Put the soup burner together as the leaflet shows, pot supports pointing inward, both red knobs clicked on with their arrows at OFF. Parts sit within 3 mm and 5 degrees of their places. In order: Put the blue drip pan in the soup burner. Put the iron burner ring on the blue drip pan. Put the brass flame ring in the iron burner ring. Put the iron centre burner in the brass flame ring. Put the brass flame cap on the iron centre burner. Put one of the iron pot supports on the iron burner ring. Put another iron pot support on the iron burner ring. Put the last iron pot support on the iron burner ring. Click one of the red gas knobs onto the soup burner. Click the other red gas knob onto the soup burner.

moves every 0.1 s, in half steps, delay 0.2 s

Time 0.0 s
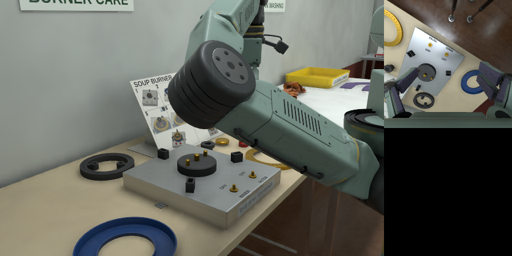C518 R531546446500600500486500401120e506521367

hold
B501499496
B502497486
B504494472
B505490458
B507487446
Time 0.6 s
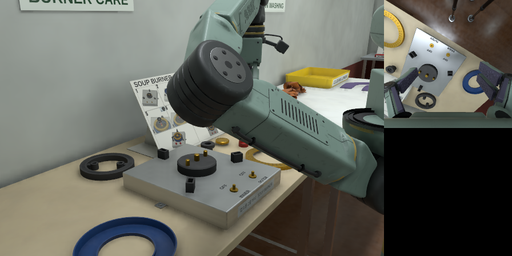C518 R533546449500600500484500401120e505521370

B508485437
B508484431
B509483426
B509482425
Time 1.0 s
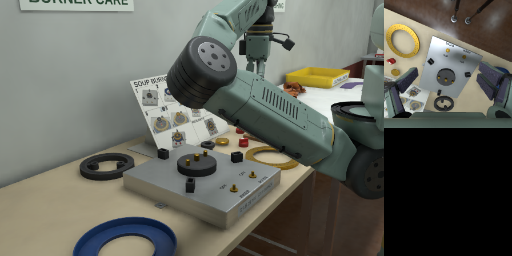C518 R543546471500600500468500405120e503521395

B509483427
B508484432
B507486441
B506488450
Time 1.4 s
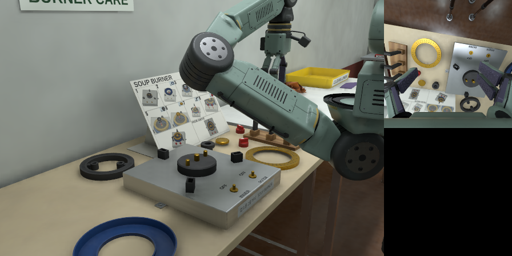C518 R562547497500600500448500414120e507521431

B505492463
B503495478
B501498491
hold
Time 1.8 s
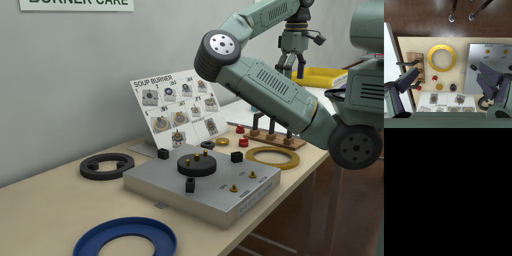C518 R577546511500600500437500422120e515521457

hold
hold
hold
R499502498500500500460
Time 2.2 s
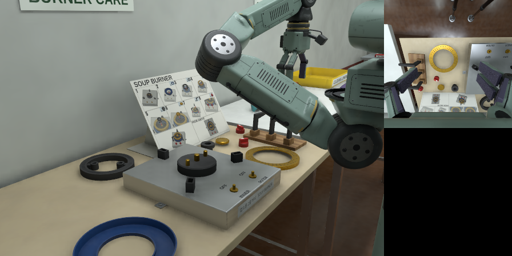C518 R578546511500600500437500422120e515521457

R488506489500494500460
R474514474500486500460
R450528451500472500460
R429540432500458500460
R417544420500444500460
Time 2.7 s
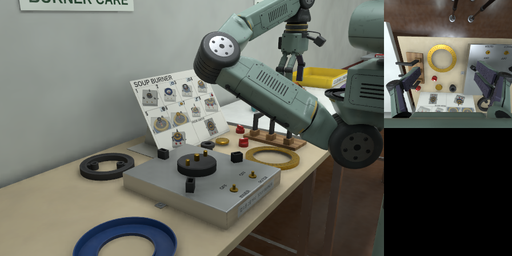C518 R575548509500600500441500420108e513523454

R413548415500434500460e485542349
R414548412500426500460
R417546417500424500460e522534347
R417546420500420500460e552512339
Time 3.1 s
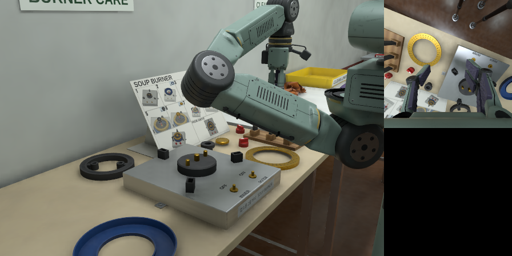C518 R559557493500600501475501403072e507531428

R423542426500422500462e580486346
R424540425498420501500e591480360
R428538427499422503500e582498390
R426540428501422502500e573512409
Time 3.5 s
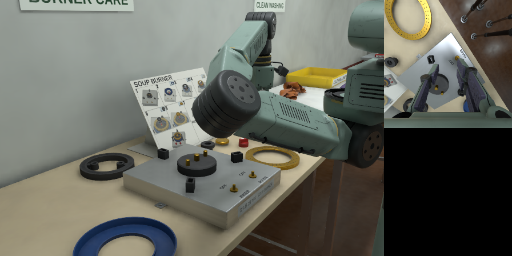C518 R542567477500600502531501405036e517535394

R427540430501424502500
R426540428499422503500
R425542426499420503500
R423542426499420503500
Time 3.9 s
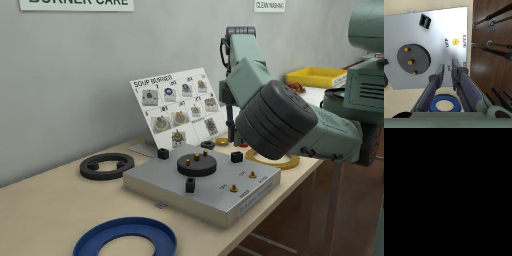C518 R524576460499600501581502442016e536537370

R422542424499422503500
R418546422499422503500
R417550420499422503500
R416554418499428503500
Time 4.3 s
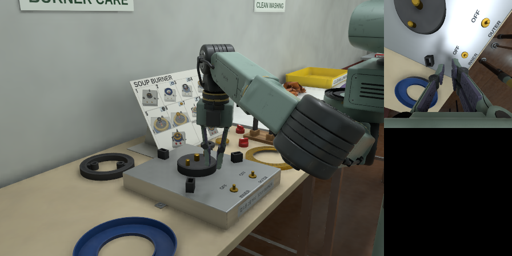C518 R511584446498600500599502488016e544539363

R417558420499434503500
R425560429499446503500
R438556442498458504500
R463544467498474504500
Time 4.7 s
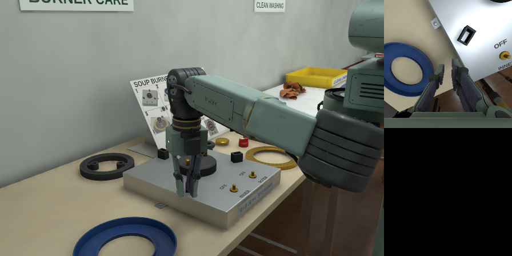C518 R493595429498600499592502540016e550543359

R480534484498484501500
R492520498
hold
hold
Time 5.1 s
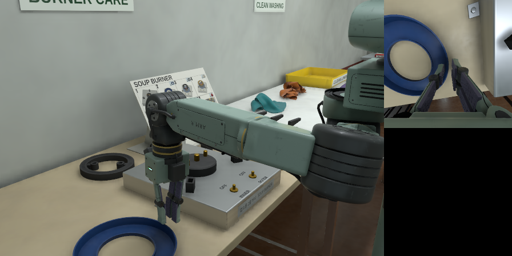C518 R484605421497600498580503560016e550546358

R501498502
hold
hold
R502508499
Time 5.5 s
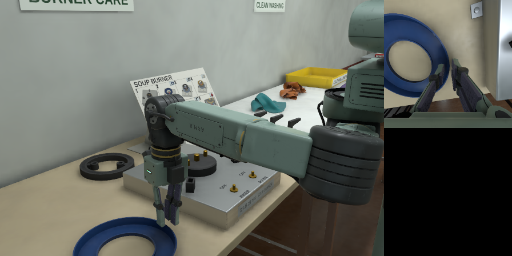C518 R484606421497600498580504560016e549547358

R503516498
R503522498500498500500
R502526499
R502524499
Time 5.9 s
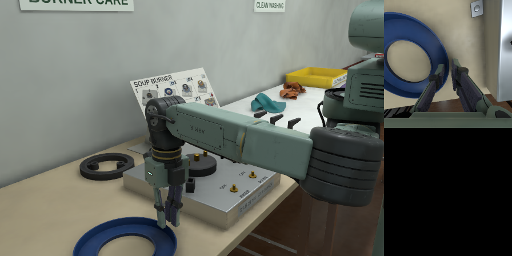C518 R484608421497600498580504560016e550547358

R502516499
R500506500
hold
hold
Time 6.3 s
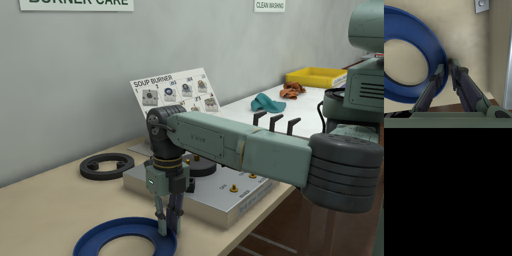C518 R485612421497600498579504561016e550549357

hold
R500500500500500500484
hold
hold
hold
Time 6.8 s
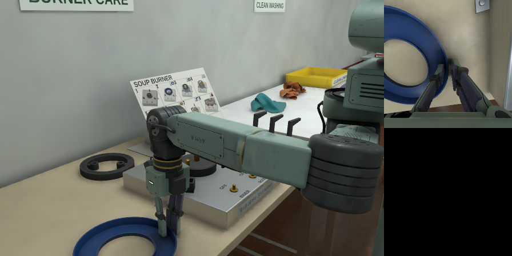C518 R485612421497600498579504561015e550549357

hold
hold
hold
hold
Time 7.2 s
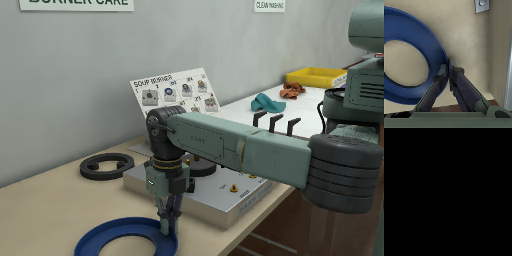C518 R485612421497600498579504561004e550549357

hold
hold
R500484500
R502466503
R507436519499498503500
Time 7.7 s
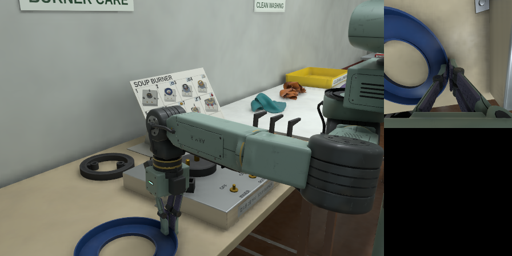C518 R485612421498600498579503561004e549550357

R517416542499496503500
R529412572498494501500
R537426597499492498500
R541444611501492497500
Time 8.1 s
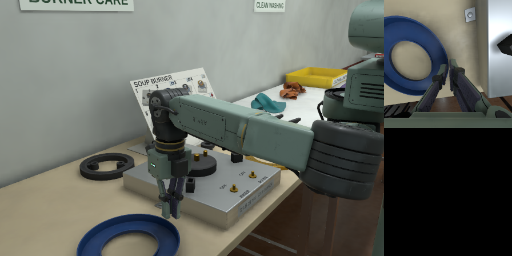C518 R486601425496600498578504562006e549543359

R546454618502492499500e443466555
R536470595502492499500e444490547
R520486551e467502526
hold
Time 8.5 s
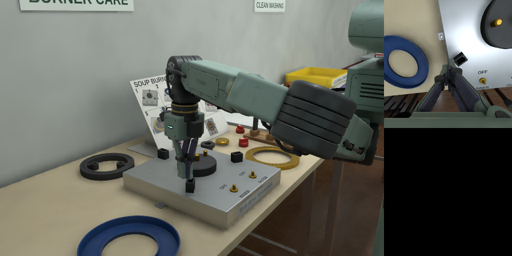C518 R495588446496600497575505566000e540533369

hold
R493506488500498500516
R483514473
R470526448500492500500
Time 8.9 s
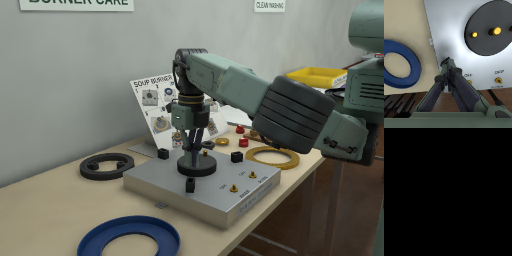C518 R498586453497600497573504568000e536533372

R459536431500488500500
R452546419500486500500
R452552419500486500500
R459554427500486500500
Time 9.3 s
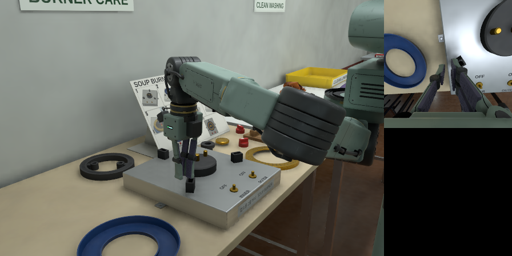C518 R492591443497600497570504572016e539537368

R465554441500488500500
R480544468498492501500
R491530486
R498516497
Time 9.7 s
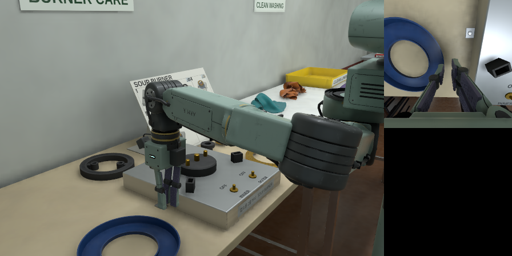C518 R483602429498600498563503578016e543544362

hold
hold
hold
R500514500
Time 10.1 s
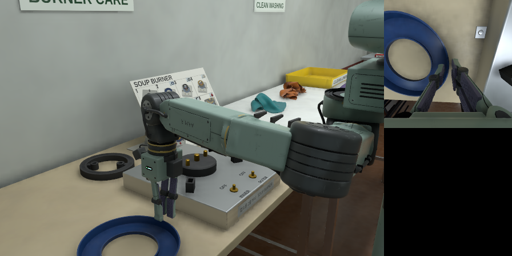C518 R482606427498600496561504579016e544546362

R500528500
R500532500
R500526500
R501514502
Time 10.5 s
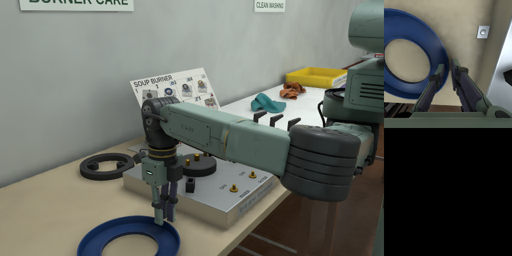C518 R482610427498600496561504579016e543547361

R500506500
hold
R500500500
R500500500500498500484
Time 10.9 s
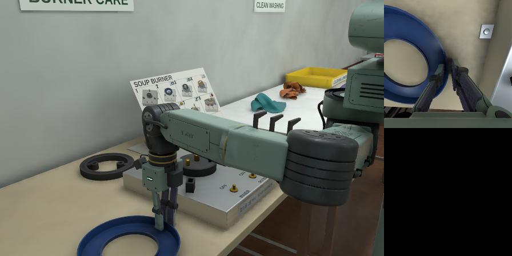C518 R482612427498600496561504579016e543549361

hold
R500500500
hold
hold
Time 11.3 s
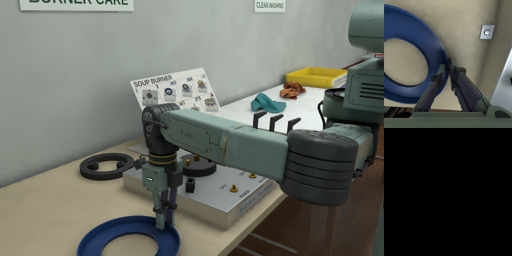C518 R482613427498600496561504579006e543549361

hold
hold
hold
hold
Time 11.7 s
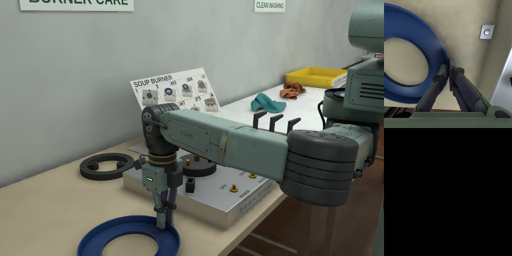C518 R482613427498600497561504579004e543549361

hold
R500484500
R502464503
R509436518
R517414539
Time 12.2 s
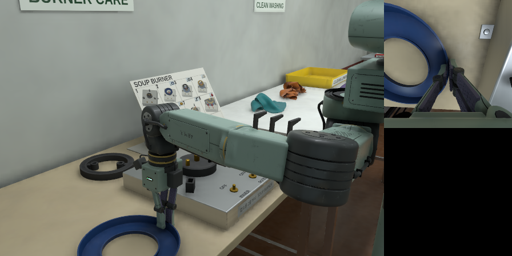C518 R482612427498600497561503579004e543549361

R530410566498502501500
R542416589
R549432604
R552444609
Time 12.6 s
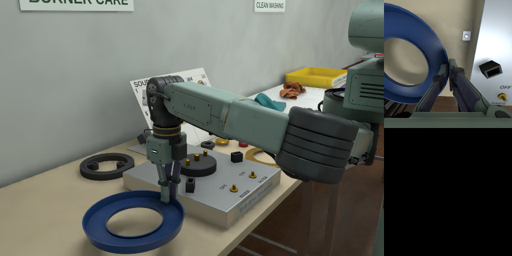C518 R485596434498600497561504579004e542540365

R554452612e448470561
R554454612e437490565
R553456613502502499500e439484576
R554458615e440484585
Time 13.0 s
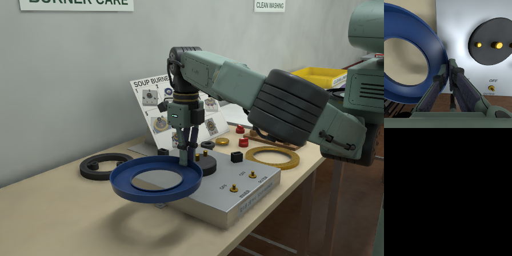C518 R498582460498600496561504579004e530531380

R555464617e439488595
R556476616e445488603
R554502612e444506606
R549530604e450516600
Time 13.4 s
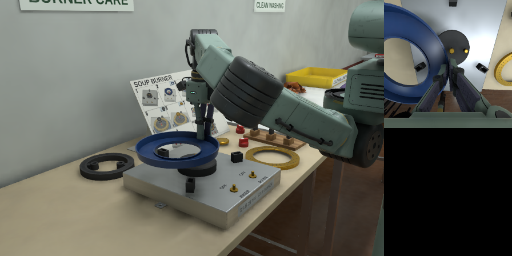C518 R508575481499600497561503579004e520528394

R535562577
R520578544
R509566518
R503544505
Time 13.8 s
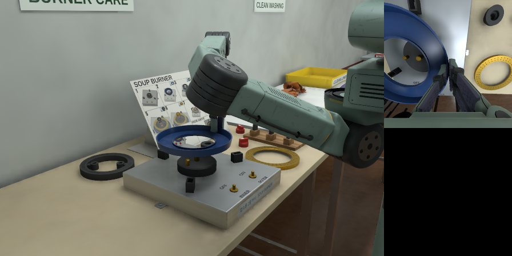C518 R518581502499600497562503579004e510530414

R499520498
hold
hold
hold
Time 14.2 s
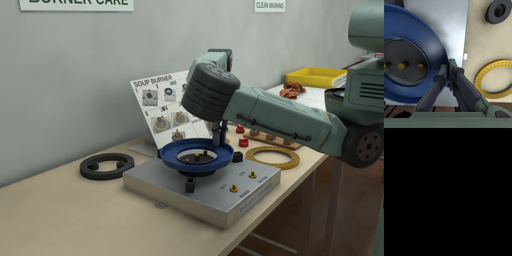C518 R519591504499600498562503579004e508534416

hold
R500502500497500502500
R501508497
R501510497
R501510497
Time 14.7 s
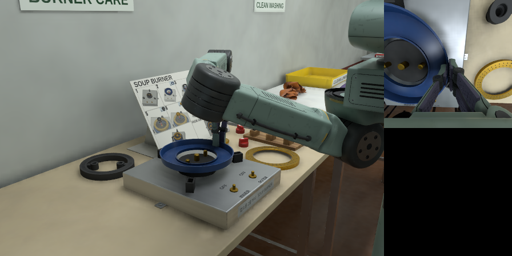C518 R519592504498600497562503579004e508534416

R500510500
R500510500
R500510500
R500510500498500504500
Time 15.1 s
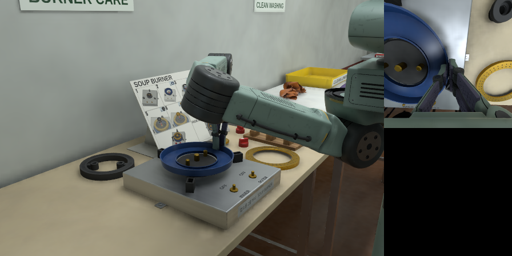C518 R519594504499600497562503579004e508535416

R500510500
R500510500
R500510500
R500510500
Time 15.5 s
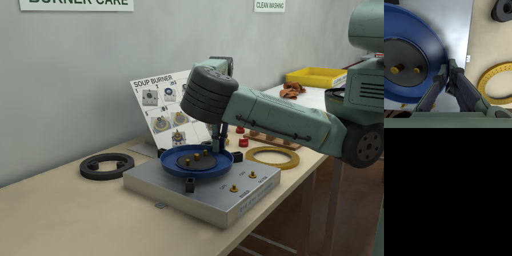C518 R519597504497600496562505579004e508536416

R502510499
R502510499
R499508498
R500504500
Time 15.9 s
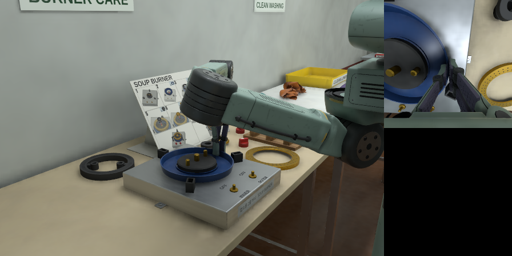C518 R519599503497600496562504579004e507536416

hold
R500500500
hold
R500502500500500500510
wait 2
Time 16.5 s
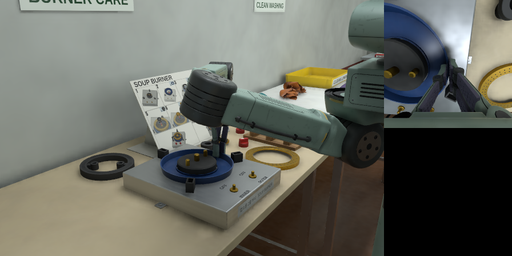C518 R519600503498600496562504579004e507537416

hold
hold
hold
R500484500500500500540
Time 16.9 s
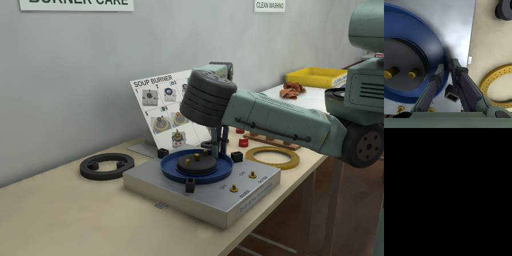C518 R519600503497600496562504579016e507537416

R499462498500502500540
R493430500500508500540
R484404501502514499540
R460396504502520499540
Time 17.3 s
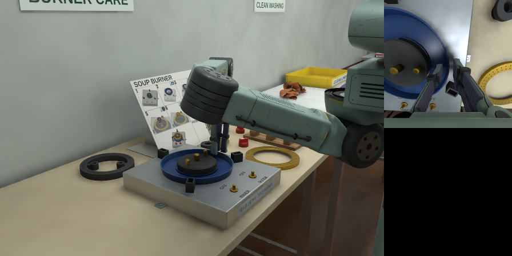C518 R519595503497600496563505578027e508535416

R433410507500526500500
R407446509499532498500
R387482512499536498500
R381514514502538499500
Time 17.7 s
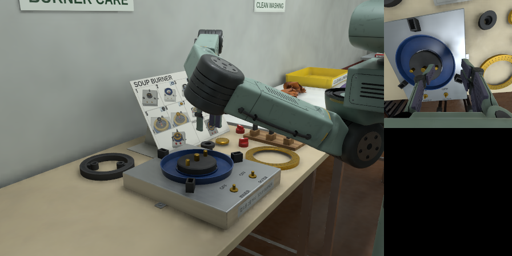C518 R509575504497600498574503567062e510530416

R383532512502538499500
R384544511501540502500
R382548511501540502500
R382550511501540502500
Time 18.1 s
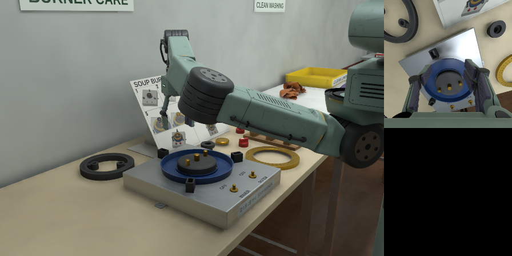C518 R485578507500600499589501545071e506537421

R384552511501538502500
R390558513501534502500
R393566511501532502500
R413572508501526502500
